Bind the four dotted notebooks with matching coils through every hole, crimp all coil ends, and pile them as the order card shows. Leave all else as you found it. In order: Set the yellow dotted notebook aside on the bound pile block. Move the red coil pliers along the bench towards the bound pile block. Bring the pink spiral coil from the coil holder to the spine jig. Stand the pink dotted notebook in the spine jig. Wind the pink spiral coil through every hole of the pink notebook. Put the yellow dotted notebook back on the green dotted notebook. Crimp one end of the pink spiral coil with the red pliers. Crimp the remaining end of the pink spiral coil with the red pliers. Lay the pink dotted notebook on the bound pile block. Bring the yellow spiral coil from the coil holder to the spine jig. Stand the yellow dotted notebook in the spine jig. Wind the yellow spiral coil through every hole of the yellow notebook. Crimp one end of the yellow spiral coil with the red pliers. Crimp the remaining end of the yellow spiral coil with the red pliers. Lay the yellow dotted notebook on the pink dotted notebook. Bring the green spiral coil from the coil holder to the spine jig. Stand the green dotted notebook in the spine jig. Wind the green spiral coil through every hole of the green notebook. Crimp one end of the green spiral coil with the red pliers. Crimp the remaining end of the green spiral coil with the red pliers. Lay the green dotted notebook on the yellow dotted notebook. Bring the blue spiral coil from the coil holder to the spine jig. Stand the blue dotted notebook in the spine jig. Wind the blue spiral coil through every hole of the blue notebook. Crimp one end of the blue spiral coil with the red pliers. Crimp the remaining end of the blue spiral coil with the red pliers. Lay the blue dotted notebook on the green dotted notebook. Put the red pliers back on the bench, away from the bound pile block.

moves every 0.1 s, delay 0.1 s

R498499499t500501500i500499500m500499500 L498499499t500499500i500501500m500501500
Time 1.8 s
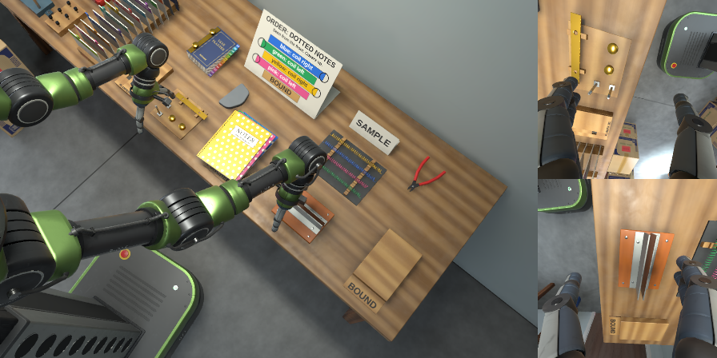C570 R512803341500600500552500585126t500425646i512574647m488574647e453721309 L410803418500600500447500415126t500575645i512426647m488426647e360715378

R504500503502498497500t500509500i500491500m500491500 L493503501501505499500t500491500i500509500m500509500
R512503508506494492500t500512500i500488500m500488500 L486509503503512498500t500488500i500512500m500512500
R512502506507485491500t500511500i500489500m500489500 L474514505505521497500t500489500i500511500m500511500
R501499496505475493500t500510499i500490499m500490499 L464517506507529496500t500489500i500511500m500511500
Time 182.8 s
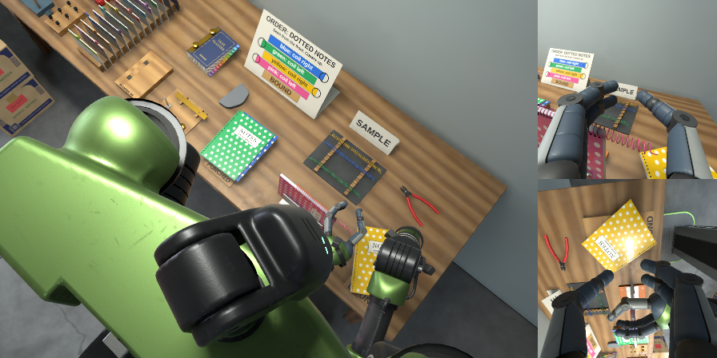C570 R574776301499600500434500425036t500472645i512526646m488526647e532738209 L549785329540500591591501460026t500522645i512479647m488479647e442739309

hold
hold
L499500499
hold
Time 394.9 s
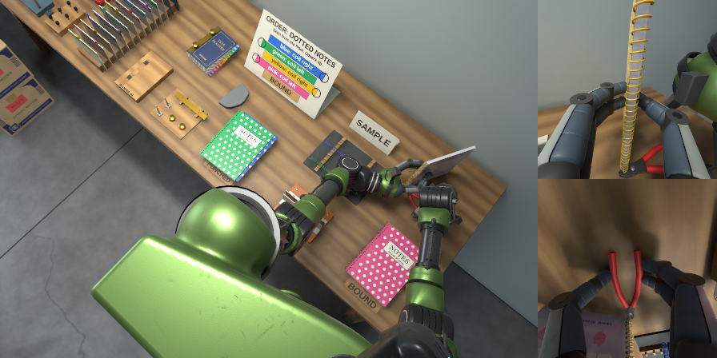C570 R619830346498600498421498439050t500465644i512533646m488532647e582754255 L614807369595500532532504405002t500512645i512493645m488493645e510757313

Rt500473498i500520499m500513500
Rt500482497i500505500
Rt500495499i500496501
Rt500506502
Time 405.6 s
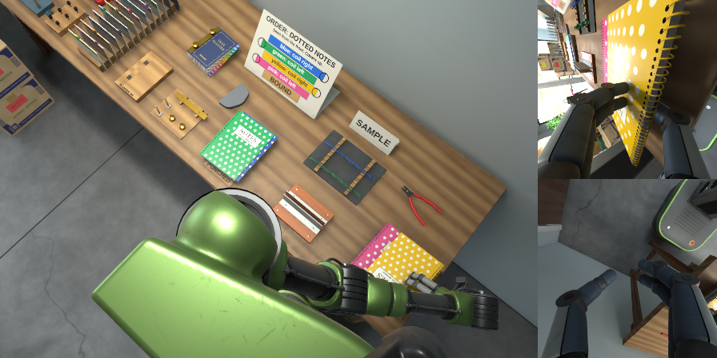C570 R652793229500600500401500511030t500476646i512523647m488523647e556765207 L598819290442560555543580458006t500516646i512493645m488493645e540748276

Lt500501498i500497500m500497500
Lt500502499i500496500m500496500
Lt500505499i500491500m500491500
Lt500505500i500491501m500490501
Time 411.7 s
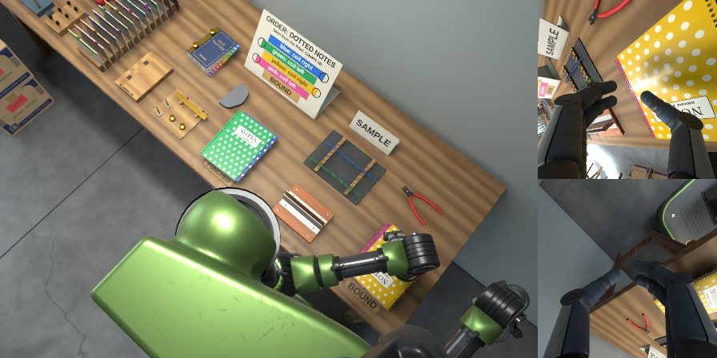C570 R639803280503600503404504472019t500481646i512517647m488517647e567766209 L581808318499583556500556417033t500527645i512477646m488478646e496765285

R481510565503484498500 L467509547506537511500t500488497i500510498m500509498
R481510565503484497500 L468509546505537513500t500498500i500501500m500501500
R481509565503484497500 L468509546505536514500i500497501m500496501
R480509565503485497500 L470508545504535516500
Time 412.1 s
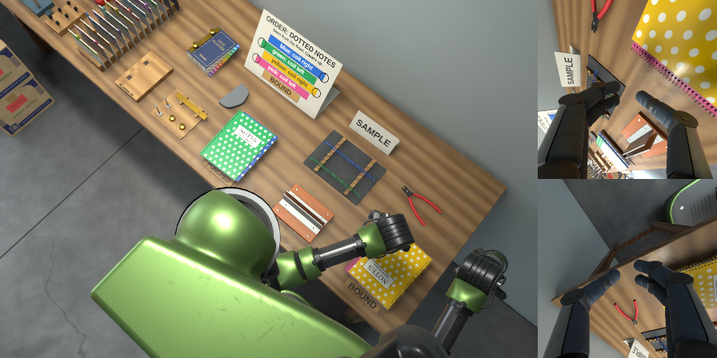C570 R633807302505600507411508455019t500481646i512517647m488517647e573765218 L570811334513580559459558430021t500520644i512482646m488482646e488766284

R480509565503485497500 L470508544504535517500
R480509564503485496500 L472507542503535518500
R480509564502485496500 L473506540502534519500
R480509564502485496500 L475503538500534520500
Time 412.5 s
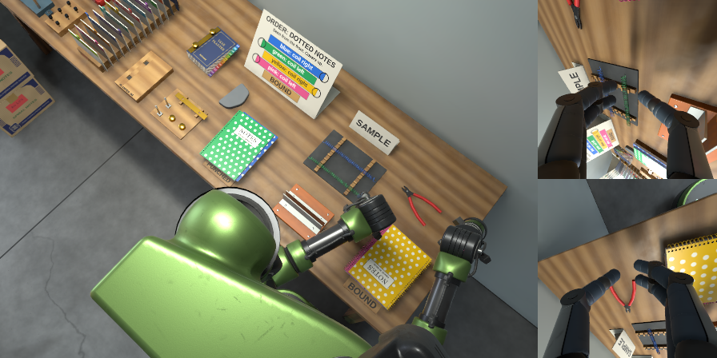C570 R626810324508599510421512441019t500481646i512517647m488517647e576764230 L560814349521581554425549455029t500523645i512477647m488477647e487766284

R479508564501485496500 L477501537499533521500
R481508559501486497500 L479499535498533521500
R483506550501488497500 L480498533497532522500
R488504535501492498500 L482495530496531522500
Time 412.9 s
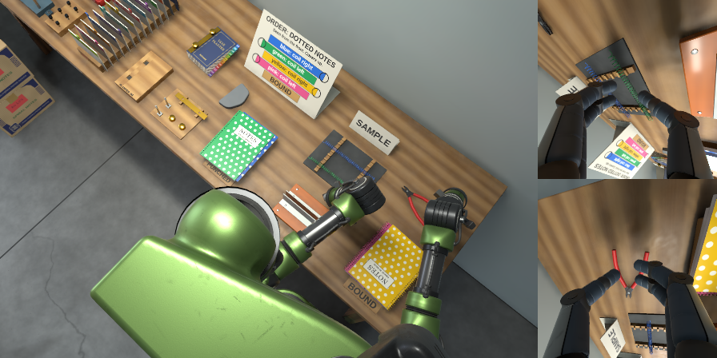C570 R620813346510599512432516428019t500481646i512517647m488517647e578759244 L552815361521587544405529488029t500524645i512477647m488477647e490766286

R493502519 L483493528495530523500
R497500507 L485490525493530524500
L487488523491529524500
L490485521489529524500
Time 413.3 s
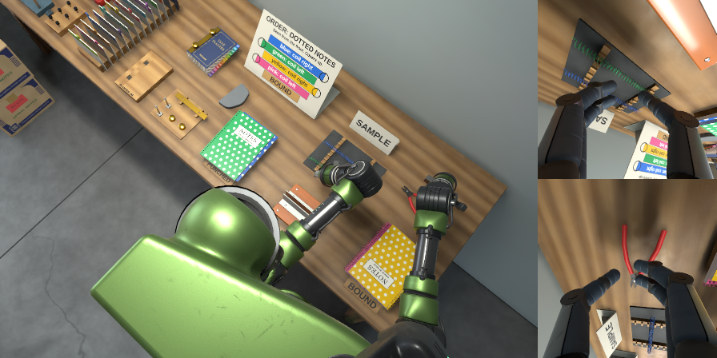C570 R617814353511599513436517425019t500481646i512517647m488517647e579758248 L547813370510594532402503522029t500524645i512477647m488477647e495765291

L491483519488528524500
L493483516488525523500
L494484512489521520500
L496488508491515514500
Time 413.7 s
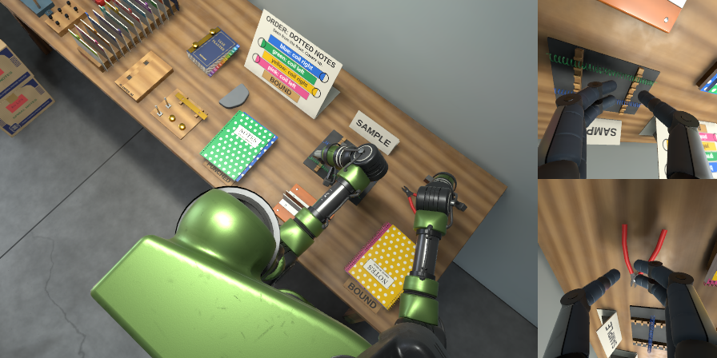C570 R617814353511599513436517425019t500481646i512517647m488517647e579758248 L543808377492598518416484552029t500524645i512477647m488477647e501763298

R500499498500499500500 L498493504495508508500
L499497501
L499499499500501501500
hold
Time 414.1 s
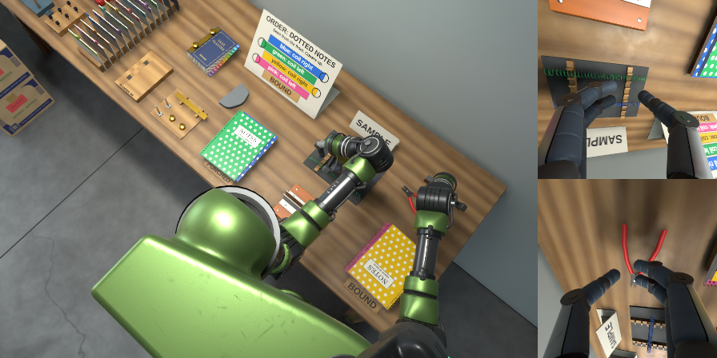C570 R617814353511599513437517424019t500481646i512517647m488517647e579758248 L542806378484598513423479561029t500524645i512477647m488477647e503762300

hold
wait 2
L501499498
R501499499
hold
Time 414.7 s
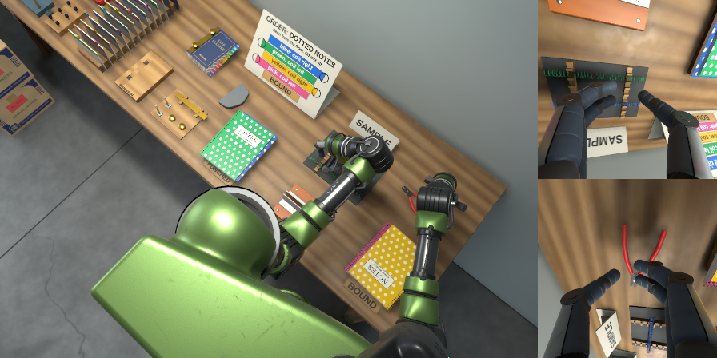C570 R617814353511599513437517424019t500481646i512517647m488517647e579758248 L542806378484598513424479561029t500524645i512477647m488477647e503762300

hold
hold
hold
B496506500
B490517500
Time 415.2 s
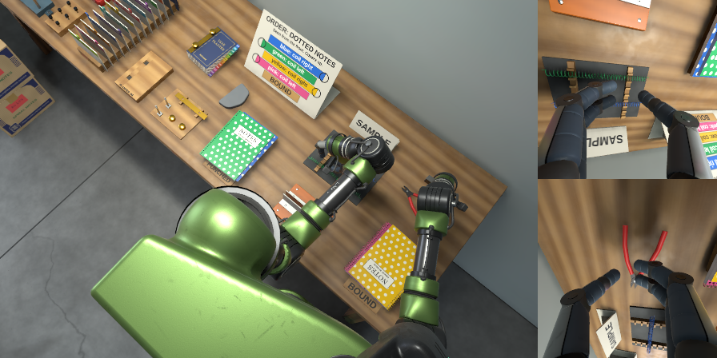C570 R618814353511599513437517424019t500481646i512517647m488517647e578758248 L543806378484598513424479561029t500524645i512477647m488477647e502762300

B483530500
B477540499
B472548499
L496500500 B469554499
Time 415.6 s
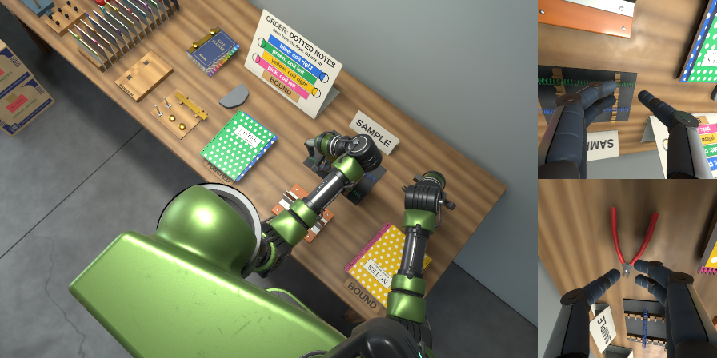C570 R604814355510599514437517424019t500481646i512517647m488517647e561758251 L529806381484598513424479561029t500524645i512477647m488477647e485763303

R499500499 B468557500
B468556500
B470552500
B473546499
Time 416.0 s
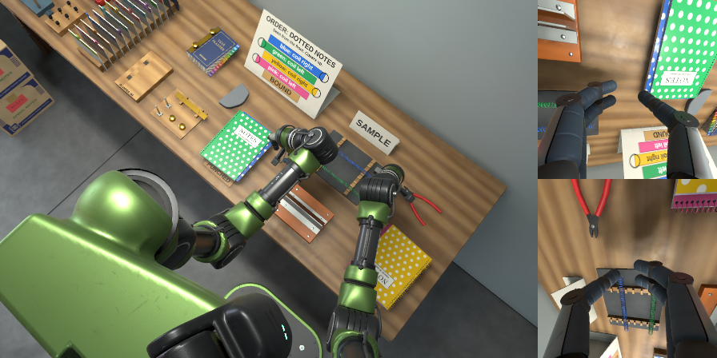C570 R577814360511599513437517424019t500481646i512517647m488517647e535758256 L502806386484598513424479561029t500524645i512477647m488477647e460762308

B478538499
B484527500
B492515500
R503500498
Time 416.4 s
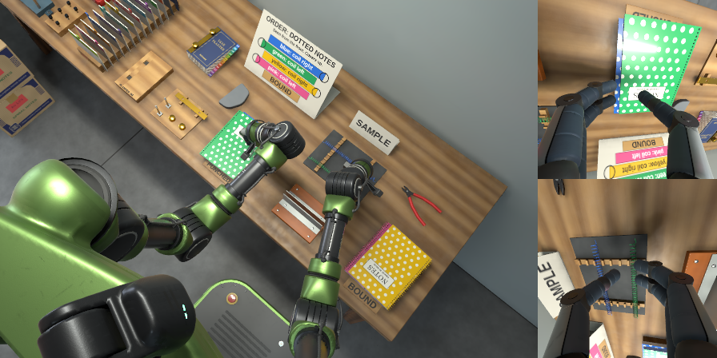C570 R560814363511598513437517425019t500481646i512517647m488517647e521758258 L485806389484598513424480561029t500524645i512477647m488477647e446762311

hold
hold
hold
hold
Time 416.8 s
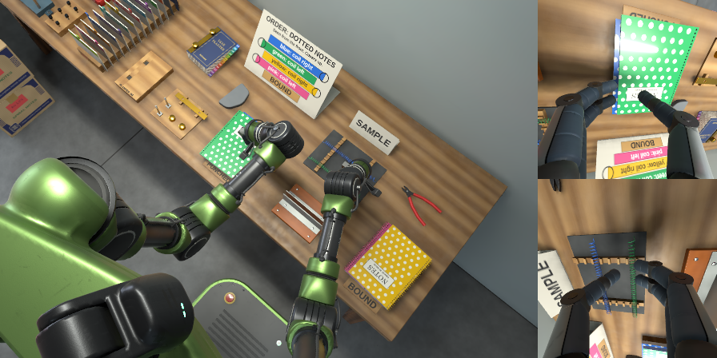C570 R562815363510599513436517425019t500481646i512517647m488517647e522758258 L487806389484598513424479562029t500524645i512477647m488477647e446762311

hold
hold
hold
hold
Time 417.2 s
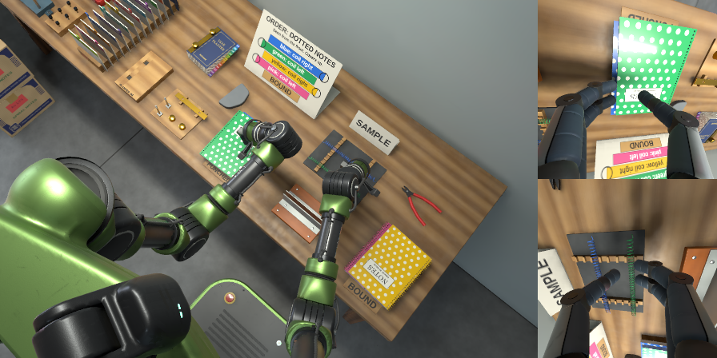C570 R560814363511599513437517425019t500481646i512517647m488517647e521758258 L485806389484598513424479561029t500524645i512477647m488477647e446762311

hold
hold
hold
R495506503
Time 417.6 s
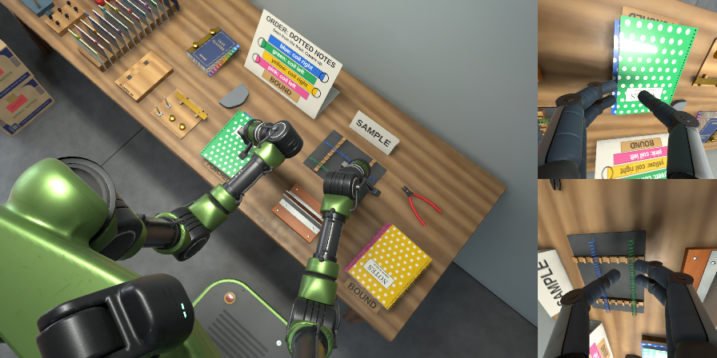C570 R561814363511599513437517425019t500481646i512517647m488517647e521758258 L486806389484598513424479561029t500524645i512477647m488477647e446762311

R490513508500501500500
R486520513501502500500
R485522515501502500500
R487521512
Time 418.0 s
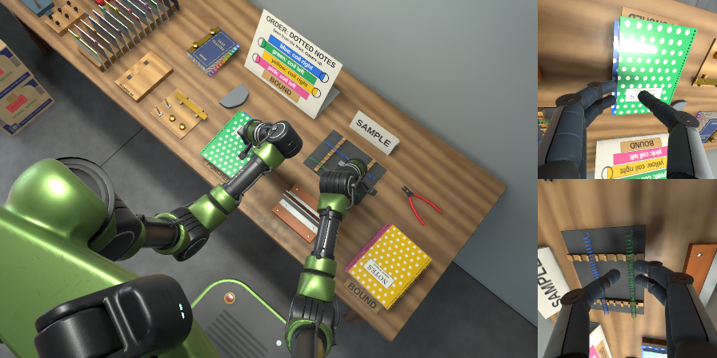C570 R558819366511598513436517425019t500481646i512517647m488517647e521756262 L486806389484598513424479561029t500524645i512477647m488477647e446762311

R490518508
R493514504501501500500
R496512501
R499508500
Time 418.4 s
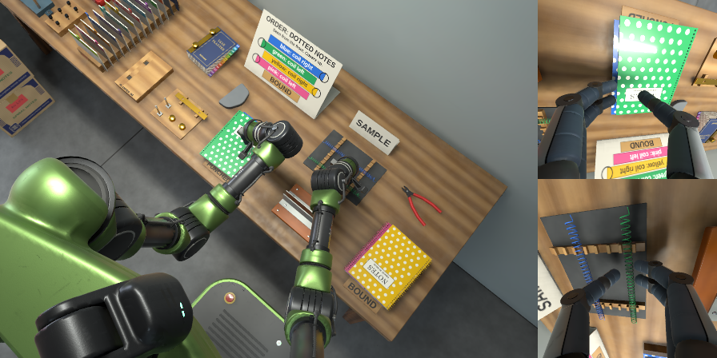C570 R554825369511598514435518426019t500481646i512517647m488517647e520755265 L486806389484598513424479561029t500524645i512477647m488477647e446762311

R500504500500500500500
hold
R500499499t500504500i500495500m500496500
Rt500505500m500495500
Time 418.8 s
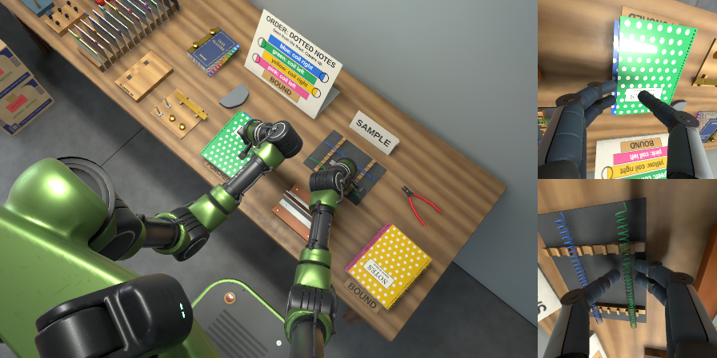C570 R554827369511598514435518426018t500481646i512517647m488517647e520754266 L486806389484598513424479561029t500524645i512477647m488477647e446762311

Rt500505500i500495500m500495500
Rt500503499i500497499m500498499
Rt500506497i500494498m500495498
Rt500508497m500495498
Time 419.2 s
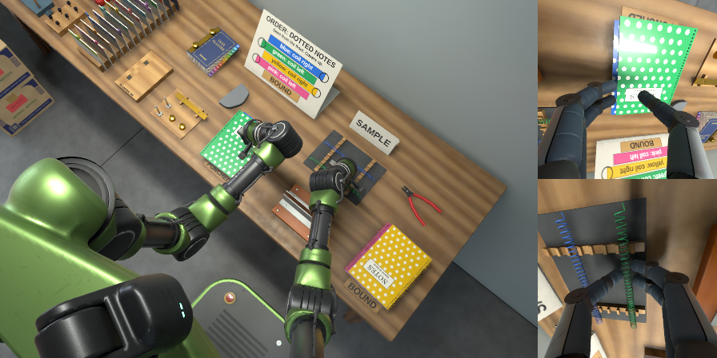C570 R554827369511598514435518426010t500486645i512513647m488513646e520754266 L486806389484598513424479561029t500524645i512477647m488477647e446762311

Rt500507497
Rt500508497i500493497m500494498
Rt500507497
hold
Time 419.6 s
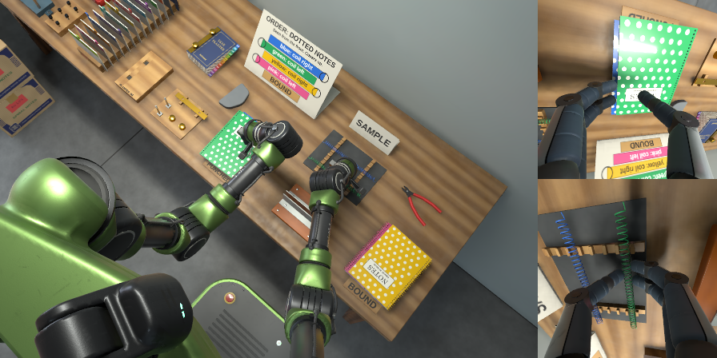C570 R554827369511598514435518426008t500487645i512512646m488513646e520754266 L486806389484598513424479561029t500524645i512477647m488477647e446762311

hold
R500491499m500494498
R500483498t500508497
R500474496
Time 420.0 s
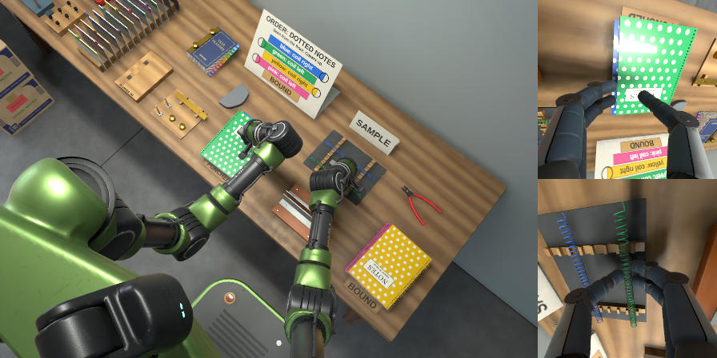C570 R554825369511598514435518426008t500487645i512512646m488513646e520755265 L486806389484598513424479561029t500524645i512477647m488477647e446762311

R501470492
R503466485
R505463478
R506465477
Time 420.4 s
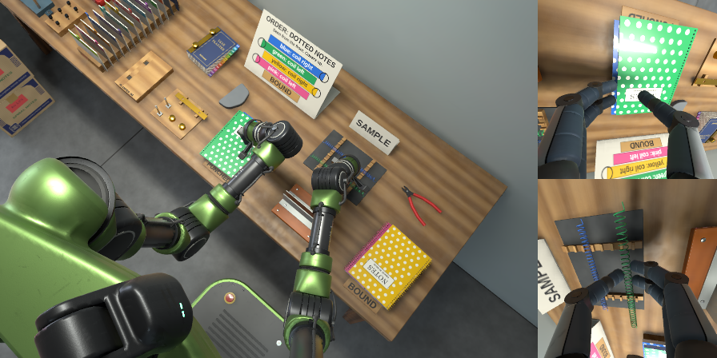C570 R555814366511598514435518427008t500487645i512512646m488513646e520757260 L486806389484598513424479561029t500524645i512477647m488477647e446762311

R505472480
R503483487
hold
hold
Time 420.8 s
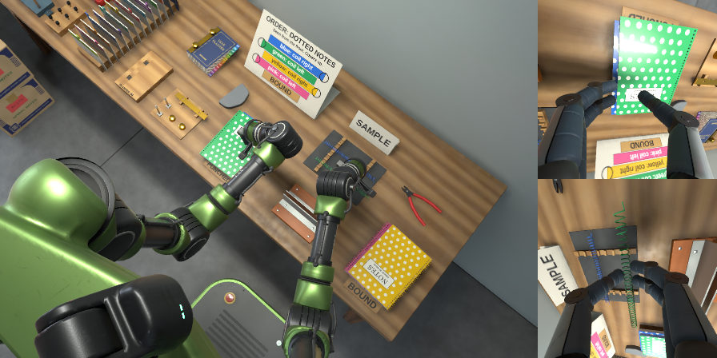C570 R557807360511598514435518426008t500487645i512512646m488513646e519759255 L486806389484598513424479561029t500524645i512477647m488477647e446762311

hold
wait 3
L500511499
L500523499
L500532499
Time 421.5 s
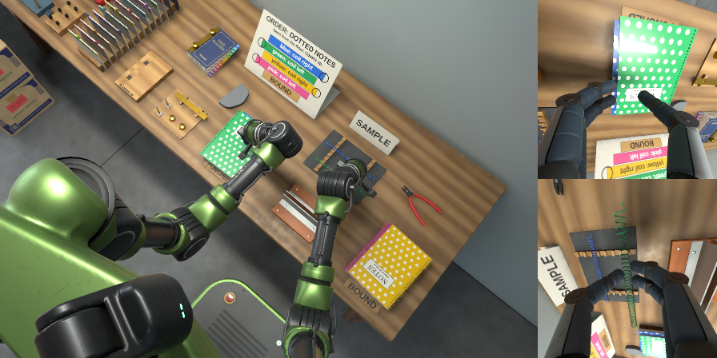C570 R557807360511598514435518426008t500487645i512512646m488513646e519759255 L486808389484598513424479561029t500524645i512477647m488477647e446762311

L499533499
L497529502
L493523505
L488514509
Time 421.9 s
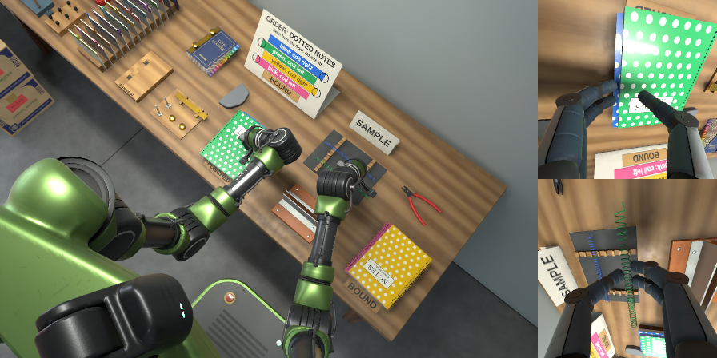C570 R557807360511598514435518426008t500487645i512512646m488513646e519759255 L485818389484598513424479561029t500524645i512477647m488477647e446762311

L483506512
Ri500493497m500493497 L480501514
L480499514
L486499510i500500499
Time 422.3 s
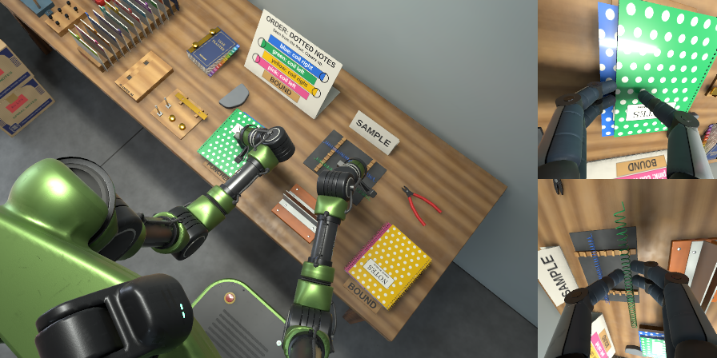C570 R557807360511598514435518426008t500487645i512512646m488513646e519759255 L480821394484598513424479561030t500524645i512477647m488477647e444763312

L492498505500500500500
R500499499 L497489501499500499500
Ri500492497 L497479501497500496500
L488479509490500488500
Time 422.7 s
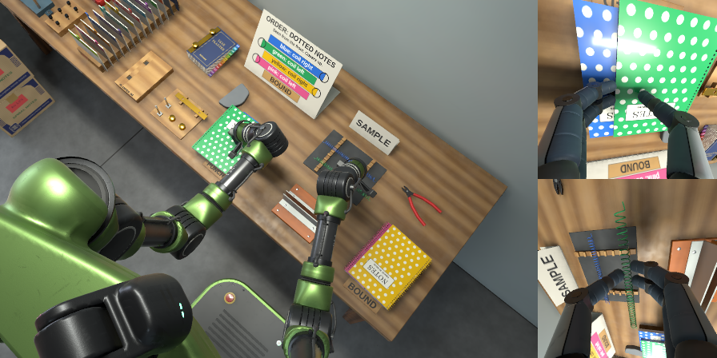C570 R557807360511598514435518426008t500487645i512512646m488512646e519759255 L477819396485598512424480562030t500524645i512477646m488477647e443763312

L477485518483500480500
L467492526478500473500
L462495530476500469500
L461496531475500468500
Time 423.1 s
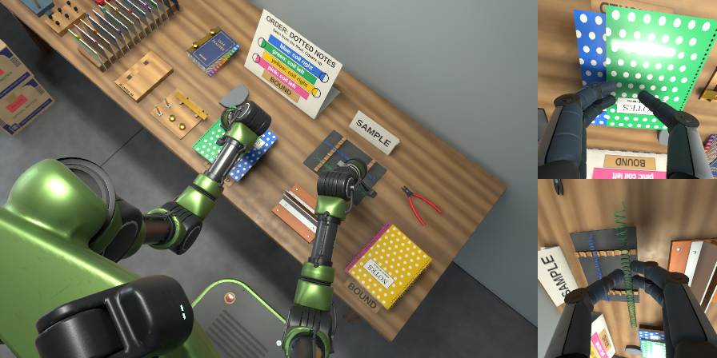C570 R557807360511598514435518426008t500487645i512512646m488512646e519759255 L471815401507599493422510562030t500524645i512477646m488477647e440762319

L461496532475500468500
L461496531475500468500
L463496529476500470500
L468497524480500474500
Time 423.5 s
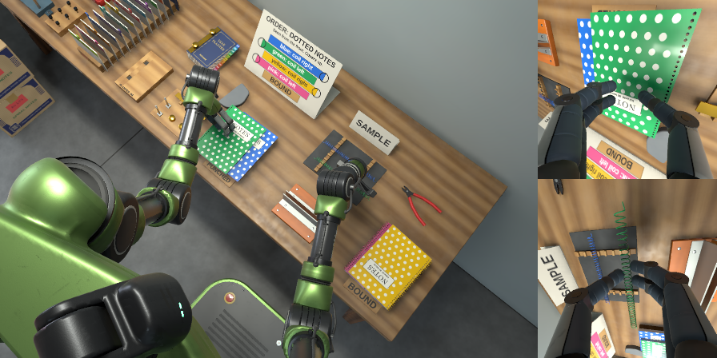C570 R557807361511598514435518426008t500487645i512512646m488512646e519759255 L458814411542584465435555552030t500524645i512477646m488477647e433754339

L476497518484500480500
L485498509491499488500
hold
L499498499
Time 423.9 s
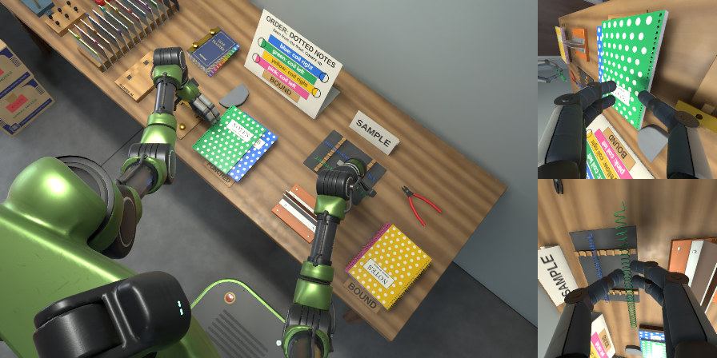C570 R557807361511598514435518426008t500487645i512512646m488512646e519759255 L451813417559565452450576541030t500524645i512477646m488477647e427746352

L501498498500500500500
hold
L500499499
hold
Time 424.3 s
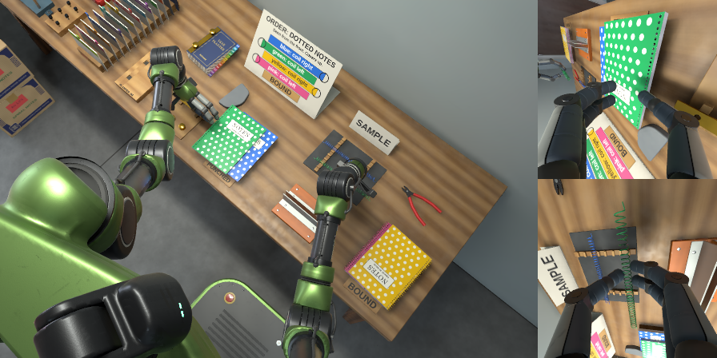C570 R557807360511598514435518426008t500487645i512512646m488512646e519759255 L451813417560564452450577540030t500524645i512477646m488477647e427746352

hold
hold
hold
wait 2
L500498498
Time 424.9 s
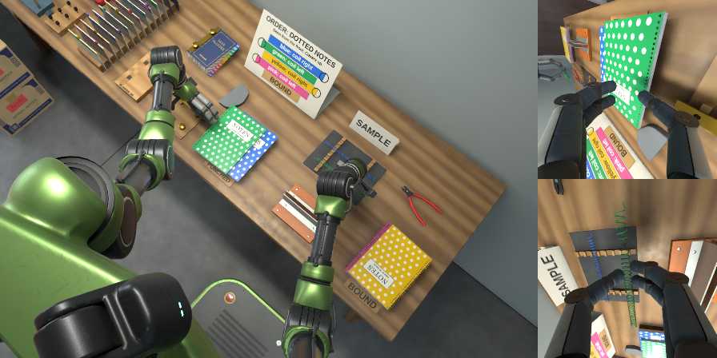C570 R557807361511598514435518426008t500487645i512512646m488512646e519759255 L451813417560564452450577540030t500524645i512477646m488477647e427746352

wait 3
L501511499
L502522499501501500500
L504528497
R500499499 L506525495
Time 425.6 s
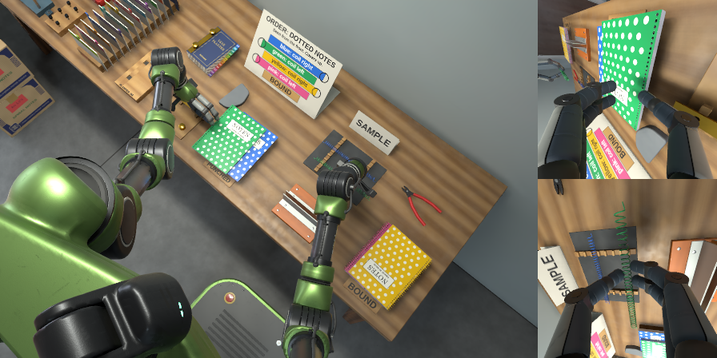C570 R557807360511598514435518426008t500487645i512512646m488512646e519759255 L451817417560564452450577540030t500524645i512477646m488477647e428744354

L510517491500501500500
L513510488
L511504489
hold
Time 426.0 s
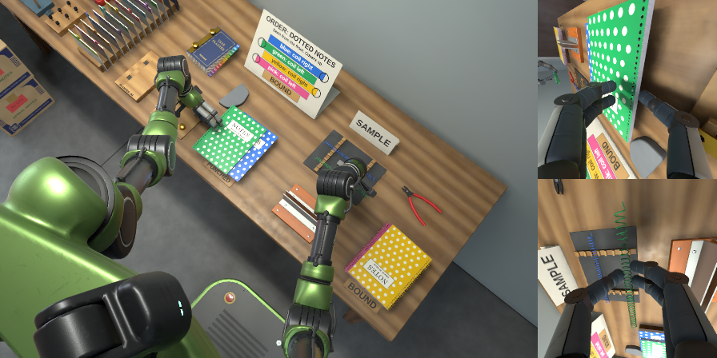C570 R557807361511598514435518426008t500487645i512512646m488512646e519759255 L454823415559564451451577541030t500524645i512477646m488477647e429745353

hold
L500499498t500497501i500503501m500505500
Lt500496500i500504500
Lt500495500i500504500m500506500
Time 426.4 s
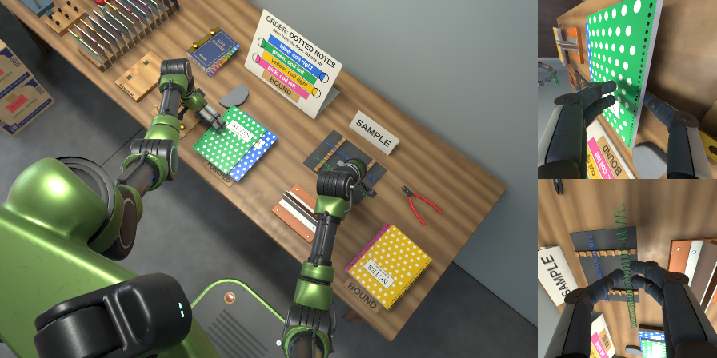C570 R557807361511598514435518426008t500487645i512512646m488512646e519759255 L455824414559564451451577541028t500523646i512478647m488478647e429745352

Lt500500499i500505500m500506500
Lt500501500i500505500m500506500
Lm500506500
Li500505500m500506500
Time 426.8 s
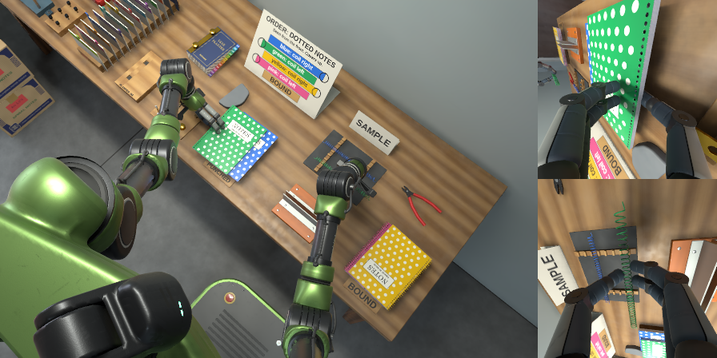C570 R557807361511598514435518426008t500487645i512512646m488512646e519759255 L455824414559564451451577541021t500522646i512483647m488485647e429746352

Li500505500m500506500
Li500505500m500506500
Li500505500m500503500
Li500505500m500501499
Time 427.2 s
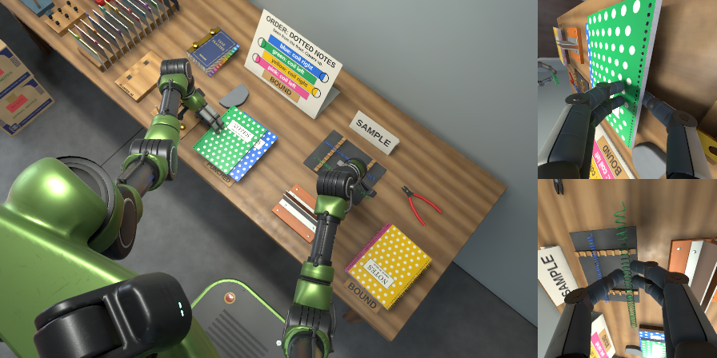C570 R557807361511598514435518426008t500487645i512512646m488512646e519759255 L455823414559564451451577541016t500522646i512488647m488490648e429746352

Li500505500
Lt500499500i500501500m500503499
Lt500489497i500506497m500509497
Lt500480492i500513493m500515493
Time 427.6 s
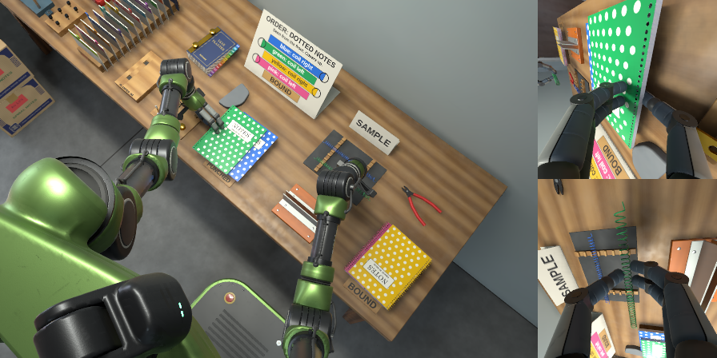C570 R557807361511598514435518426008t500487645i512512646m488512646e519759255 L455823414559564451451577541015t500523646i512491647m488491647e429745352

Lt500474488i500519490m500520490
Lt500476489
Lm500521490
Lt500478490
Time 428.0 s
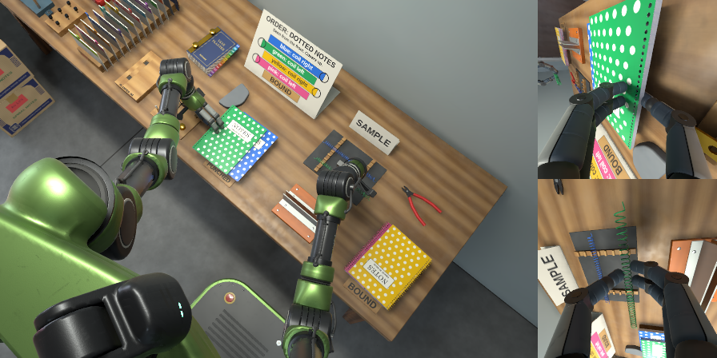C570 R557807361511598514435518426008t500487645i512512646m488512646e519759255 L455823414560563450452578540011t500519645i512491646m488491647e429745353

hold
hold
L502489498502500502500
L504478496503500503500
L507468493
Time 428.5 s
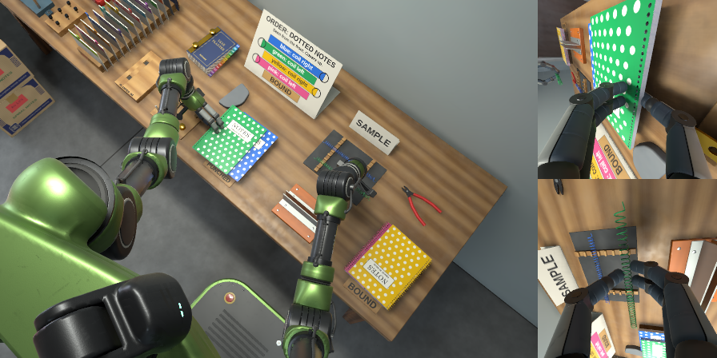C570 R557807361511598514435518426008t500487645i512512646m488512646e519759255 L456822414560563450452578540010t500518644i512492646m488492647e429746351

L510464490
L513463487502500502500
L515462486i500514493m500516492
L513457488
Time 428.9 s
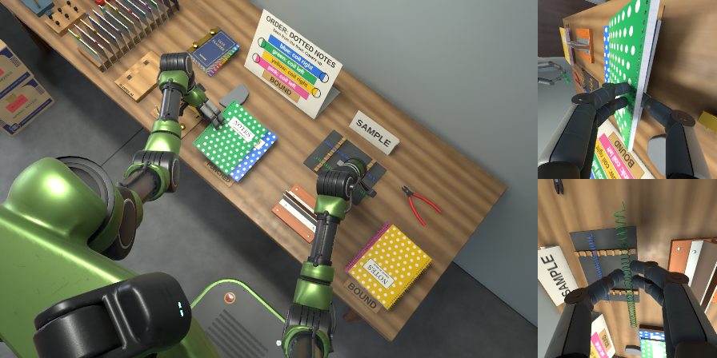C570 R557807361511598514435518426008t500487645i512512646m488512646e519759255 L459810411558566452450575542004t500516643i512495645m488495646e431752343

L509452491
L504454494t500484493i500515492
L502460497m500517491
L501474498
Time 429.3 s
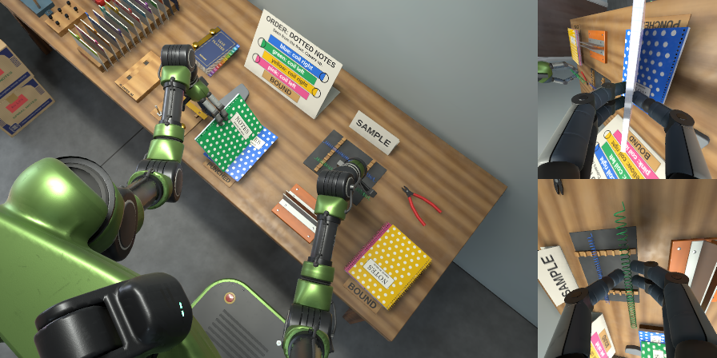C570 R557807361511598514435518426008t500487645i512512646m488512646e519759255 L462796409558566453449575542002t500513642i512494646m488494646e432753341

Lt500487495i500517491m500518490
hold
hold
L500498498
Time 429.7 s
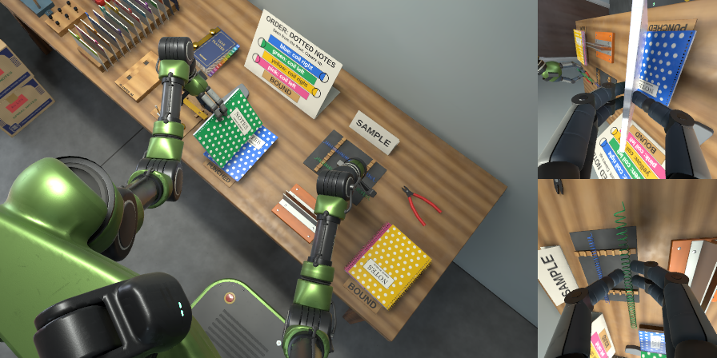C570 R557807361511598514435518426008t500487645i512512646m488512646e519759255 L462791409558566452449575542002t500513642i512494646m488494646e432752342

hold
R500497498 L500496498
R500492498e501492502 L500491498e500491502
R500483499e501483502 L500483499e500482502
